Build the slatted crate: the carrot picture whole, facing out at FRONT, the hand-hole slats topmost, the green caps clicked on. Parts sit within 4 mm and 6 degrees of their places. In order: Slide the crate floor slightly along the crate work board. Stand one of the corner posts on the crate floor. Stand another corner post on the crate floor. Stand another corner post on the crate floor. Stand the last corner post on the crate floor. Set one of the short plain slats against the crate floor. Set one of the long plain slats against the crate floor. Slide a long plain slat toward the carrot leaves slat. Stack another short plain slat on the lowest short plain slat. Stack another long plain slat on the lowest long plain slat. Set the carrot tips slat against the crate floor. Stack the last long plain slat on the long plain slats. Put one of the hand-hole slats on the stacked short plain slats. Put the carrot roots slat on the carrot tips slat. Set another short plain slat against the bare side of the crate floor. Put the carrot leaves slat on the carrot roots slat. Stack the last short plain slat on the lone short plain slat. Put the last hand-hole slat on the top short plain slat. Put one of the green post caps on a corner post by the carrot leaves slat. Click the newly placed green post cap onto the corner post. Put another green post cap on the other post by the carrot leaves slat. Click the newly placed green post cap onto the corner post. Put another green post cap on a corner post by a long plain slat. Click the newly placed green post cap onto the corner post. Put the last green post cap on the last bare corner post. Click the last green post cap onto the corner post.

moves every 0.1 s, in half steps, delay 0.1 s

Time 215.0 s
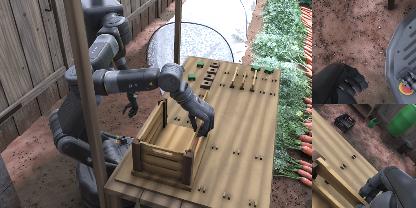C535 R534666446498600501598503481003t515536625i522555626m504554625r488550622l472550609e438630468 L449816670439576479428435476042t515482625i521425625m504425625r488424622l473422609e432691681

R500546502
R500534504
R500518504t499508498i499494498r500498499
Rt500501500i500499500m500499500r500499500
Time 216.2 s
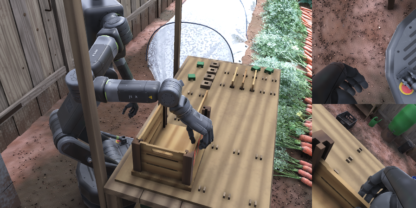C535 R534678446498600501598503481015t515531624i522561625m504560625r488559622l473558609e437633469 L449816670439576479428435476042t515482625i521425625m504425625r488424622l473422609e432691681

Rm500501500
hold
hold
R500482502t500501500
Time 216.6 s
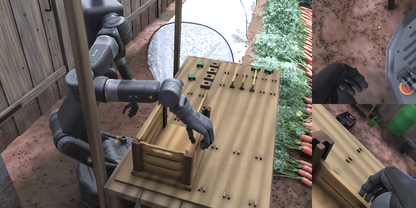C535 R534678446498600501598503481016t515531624i521562625m504562625r488563621l472564609e437633469 L449816670439576479428435476042t515482625i521425625m504425625r488424622l473422609e432691681

R500464504
R503446506
R507440507t500499500l500501500e508488495
R518454518
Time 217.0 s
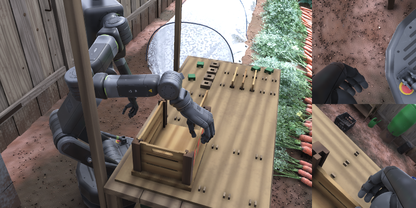C535 R535669447498600501598502481016t515532624i521562625m504562625r488563621l472564609e437631469 L449816670439576479428435476042t515482625i521425625m504425625r488424622l473422609e432691681

R536476532
R556494548
R571506560
R585510573498500498500e567494488
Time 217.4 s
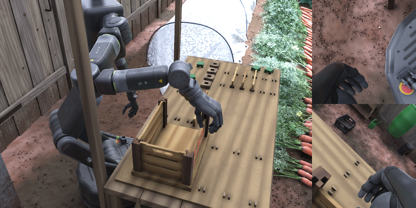C535 R544665454497600501598503481017t515530624i521562625m504562625r488563621l472565609e443629467 L449816670439576479428435476042t515482625i521425625m504425625r488424622l473422609e432691681

R589510579e580496491
R594510582500500498500
R594510582
R592510582
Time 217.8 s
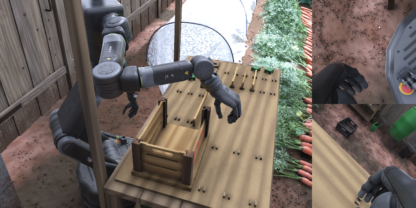C535 R563668471498600500598502481017t515530624i521562625m504562625r488563621l472565609e460626465 L449816670439576479428435476042t515482625i521425625m504425625r488424622l473422609e432691681

R594510582
R591512580
R590512585
R584512587
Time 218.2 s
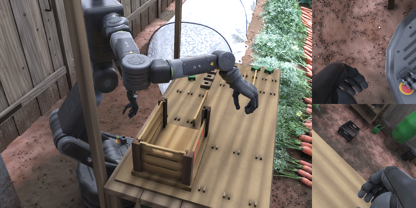C535 R584671488498600501598502481017t515530624i521562625m504562625r488563621l472565609e483621467 L449816670439576479428435476042t515482625i521425625m504425625r488424622l473422609e432691681

R579512596
R570510601
R560512606e584486551
R550512609500500498500e579484556
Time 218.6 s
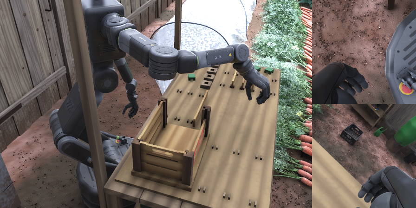C535 R600674509498600501598502481017t515530624i521562625m504562625r488563621l472565609e504617476 L449816670439576479428435476042t515482625i521425625m504425625r488424622l473422609e432691681

R545510612
R537512617500502498500
R531512617
R529512617
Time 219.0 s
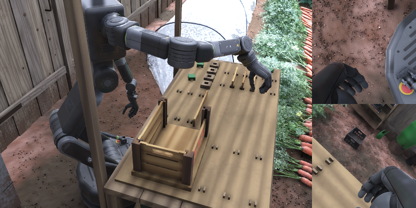C535 R610677533499600500598501480017t515530624i521562625m504562625r488563621l472565609e521615490 L449816670439576479428435476042t515482625i521425625m504425625r488424622l473422609e432691680

R529514619e558498584
R529512617500500498500e555498592
R527510614
R523510602
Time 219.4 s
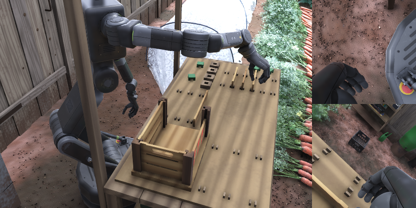C535 R617681559499600500598501480017t515530624i521562625m504562625r488563621l472565609e534615509 L449816670439576479428435476042t515482625i521425625m504425625r488424622l473422609e432691681

R519508582
R515504561
R508502539
R502498518500500498500
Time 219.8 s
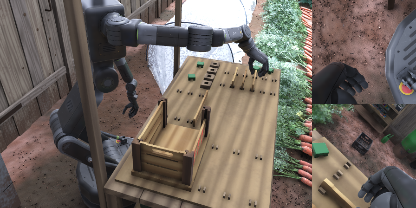C535 R621683575499600500598501480017t515530624i521562625m504562625r488563621l472565609e541617525 L449816670439576479428435476042t515482625i521425625m504425625r488424622l473422609e432691681

hold
hold
R498498498
hold
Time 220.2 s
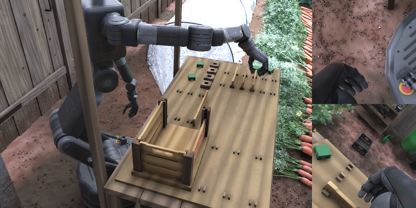C535 R621683577500600500598500480017t515530624i521562625m504562625r488563621l472565609e541617528 L449816670439576479428435476042t515482625i521425625m504425625r488424622l473422609e432691681

R498498498
R496498496
hold
hold
hold
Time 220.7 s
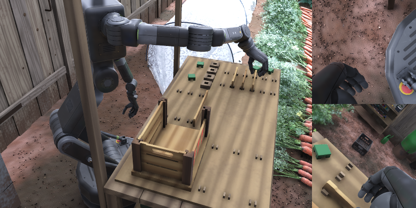C535 R621683576500600500598500480017t515530624i521562625m504562625r488563621l472565609e541617527 L449816670439576479428435476042t515482625i521425625m504425625r488424622l473422609e432691681

R498508500
R498520500
R498530500
R498534500t500502500i500498500m500499500r500498500l500498500
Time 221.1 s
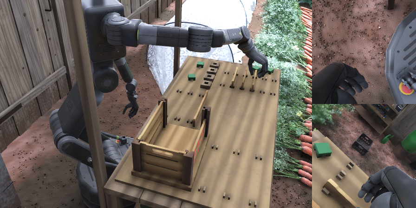C535 R621686576500600500598500480017t515530624i521562625m504562625r488563621l472565609e541619527 L449816670439576479428435476042t515482625i521425625m504425625r488424622l473422609e432691681

R498532500t500504499i500499500e503510510
R498522500t500502500i500499500
R498508502t500503499i500499499
Rt500507498i500496499m501498500
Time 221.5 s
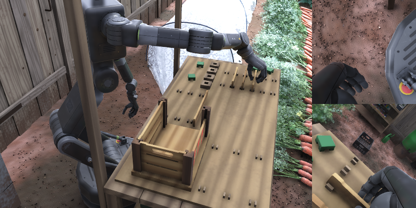C535 R621693576500600500598500480013t515533624i521561625m504561625r488561621l472563609e541621529 L449816670439576479428435476042t515482625i521425625m504425625r488424622l473422609e432691681

Rt500501500i500499500m501500500
Rt500504499i500498500m500499500r500495500l500495500
Rt501507498i500496499m500498499
Rt501511497i500494498m500497499
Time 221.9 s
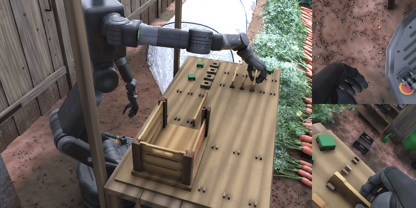C535 R621693576500600500598500480009t515536623i521559625m504561625r488560621l472562609e541621529 L449816670439576479428435476042t515482625i521425625m504425625r488424622l473422609e432691681

Rl500498500
Rt500507498i500493498m500498500r500499500
Rt500507498r500499500l500498500
R498498500t500508497i499492497m500498499r500498500
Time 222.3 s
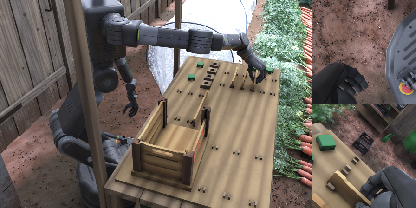C535 R621693576500600500598500480004t516539623i521559625m504558624r488556621l472558609e541621529 L449816670439576479428435476042t515482625i521425625m504425625r488424622l473422609e432691681

R498496500m500498499
R498482500t500509497
R498464500
R496446498
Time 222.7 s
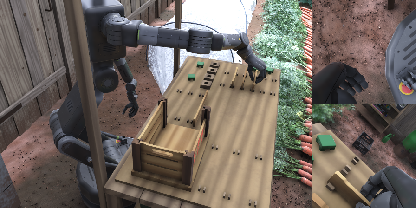C535 R621692576500600500598500480004t516539623i520558625m504557624r488555622l472556609e541621529 L449816670439576479428435476042t515482625i521425625m504425625r488424622l473422609e432691681

R491440493500498500500
R478448480498490500500
R462462466498482498500
R444470446500474498500e463478404
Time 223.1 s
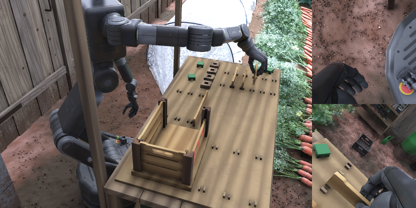C535 R619681574500600500599500483004t515539623i520558624m504557624r488555622l472556609e540616523 L449816670439576479428435476042t515482625i521425625m504425625r488424622l473422609e432691681

R430472431500468498500e447482387
R417472421500464498500e430492377
R412470417500460498500e414502377
R410468415502458498500e403510384
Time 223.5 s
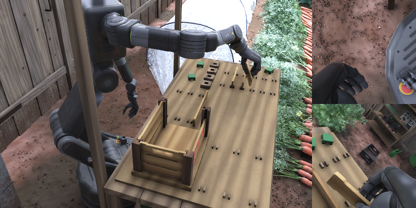C535 R605675561503600499600498505004t515539623i520558624m504557624r488555622l472556609e529613500 L449816670439576479428435476042t515482625i521425625m504425625r488424622l473422609e432691680

R410468415502458498500e394516395
R410470415500458498500
R412470417500458498500
R412468417502458498500
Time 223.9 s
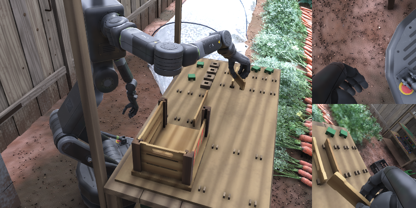C535 R586669542505600501593495536004t515539623i520558624m504557624r488555622l472556609e506616477 L449816670439576479428435476042t515482625i521425625m504425625r488424622l473422609e432691680

R414470417502460498500e382536455
R414470415502460500500e388540466
R414470417502458500500e399538479
R414468417502458500500i500493498r500498499e408538488
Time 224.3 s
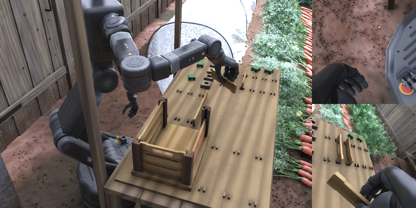C535 R567662524507600503578492562004t515539623i520558624m504557624r488555622l472556609e480623466 L449816670439576479428435476042t515482625i521425625m504425625r488424622l473422609e432691681

R416468415502458500500e423536497
R416470415502458500500e436532501
R416470417502458500500e448526504
R416470417502458500500e460518504
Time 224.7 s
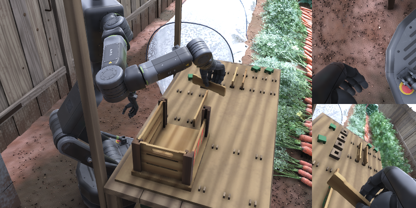C535 R548656505508599507556490583004t515539623i521558625m504557624r488555621l472556609e462631465 L449816670439576479428435476042t515482625i521425625m504425625r488424622l473422609e432691681

R421470420502460500500e470510503
R432474433502466502500e482504502
R445480444502472502500e488496499
R461494460502480502500e486490500
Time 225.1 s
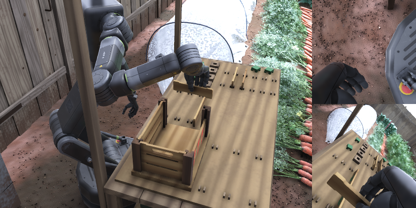C535 R531650489507599511530488595004t515539623i521558625m504557624r488555621l472556609e454634466 L449816670439576479428435476042t515482625i521425625m504425625r488424622l473422609e432691680

R475508477500486502500e484482498
R489520489e486488500
R498526498e490500501
R502516502
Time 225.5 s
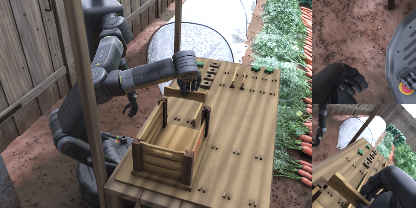C535 R524652482505599512520487597004t515539623i521558625m504557624r488555621l472556609e451632466 L449816670439576479428435476042t515482625i521425625m504425625r488424622l473422609e432691681

R502506502
hold
hold
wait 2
R503498506
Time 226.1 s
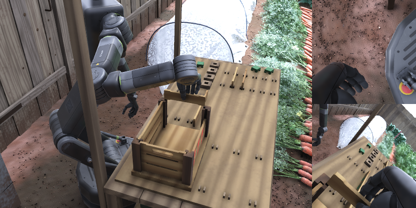C535 R524654482505599512520487597004t515539623i521558625m504557624r488555621l472556609e450632466 L449816670439576479428435476042t515482625i521425625m504425625r488424622l473422609e432691681

R505496506
hold
R502498504
hold
R500498504
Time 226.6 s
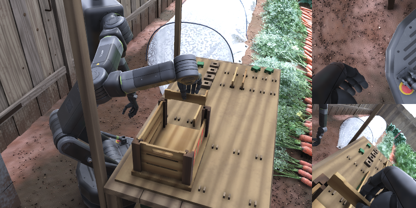C535 R525654483505599512520487597004t515539623i521558625m504557624r488555621l472556609e451632466 L449816670439576479428435476042t515482625i521425625m504425625r488424622l473422609e432691681

R500498504498500500500
R500500504494502505500
R500500504491502507500
hold
R502498504
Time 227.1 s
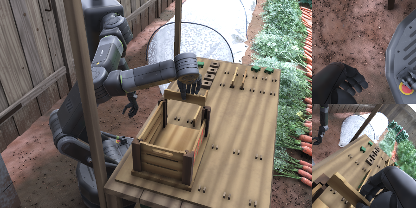C535 R524655483502600509521491597004t515539623i521558625m504557624r488555621l472556609e451631466 L449816670439576479428435476042t515482625i521425625m504425625r488424622l473422609e432691681

hold
hold
R500500502
R502504502
R502508504
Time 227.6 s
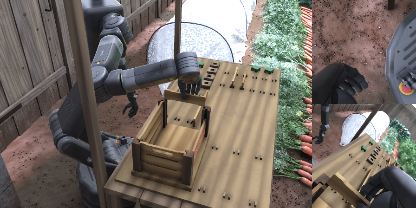C535 R524655483502600508521492597004t515539623i521558625m504557624r488555621l472556609e451631466 L449816670439576479428435476042t515482625i521425625m504425625r488424622l473422609e432691681

R500510504
R500512504
R502512502
R502508502
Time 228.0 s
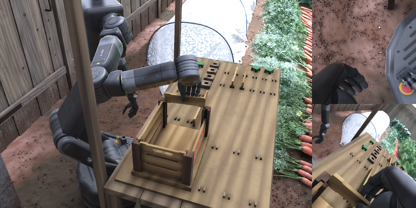C535 R525658483502600508521492598004t515539623i521558625m504557624r488554621l472556609e451631466 L449816670439576479428435476042t515482625i521425625m504425625r488424622l473422609e432691681

hold
R500498504
hold
R500496502
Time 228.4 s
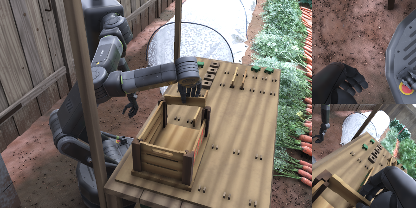C535 R525659483502600508521492597004t515539623i521558625m504557624r488554621l472556609e450632466 L449816670439576479428435476042t515482625i521425625m504425625r488424622l473422609e432691681

R500484502500500502500
R500472504
R502466504
R502470504
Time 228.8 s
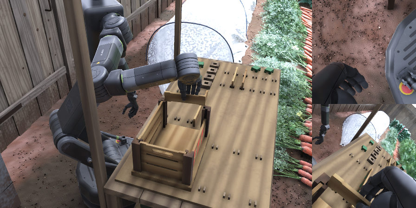C535 R524655483501600508521492597004t515539623i521558625m504557624r488555621l472556609e451631466 L449816670439576479428435476042t515482625i521425625m504425625r488424622l473422609e432691681

R500480502
R500492502
hold
hold
R502504504499500506500
